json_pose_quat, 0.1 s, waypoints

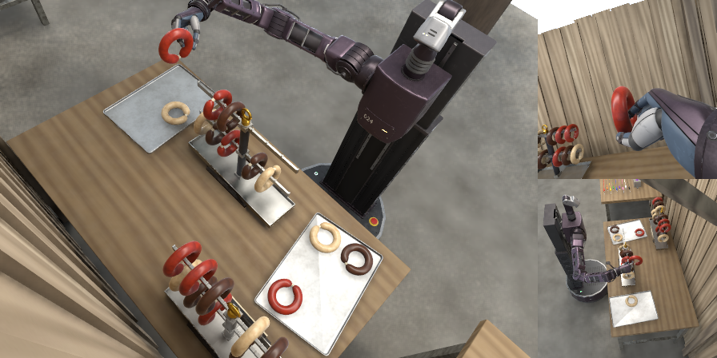R 448 -485 426, 54 75 -39, 83 -38 42, 10, tips 10 23 104, 13 55 105, 6 38 53, -8 36 47, -18 35 43. Base. Camera 963 181 1158, -44 -27 -86, -68 72 12
{"arm": {"position": [0.448, -0.485, 0.426], "rotation": [0.130, -0.634, -0.542, -0.536], "gripper": 0.010, "thumb": [0.010, 0.023, 0.104], "index": [0.013, 0.055, 0.105], "middle": [0.006, 0.038, 0.053], "ring": [-0.008, 0.036, 0.047], "little": [-0.018, 0.035, 0.043]}, "base": [0.000, 0.000, 0.000]}

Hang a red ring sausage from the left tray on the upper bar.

{"arm": {"position": [0.434, -0.507, 0.363], "rotation": [0.143, -0.631, -0.542, -0.536], "gripper": 0.000, "thumb": [0.012, 0.042, 0.098], "index": [0.015, 0.040, 0.100], "middle": [0.006, 0.037, 0.053], "ring": [-0.008, 0.034, 0.049], "little": [-0.018, 0.034, 0.044]}, "base": [0.000, 0.001, 0.000]}
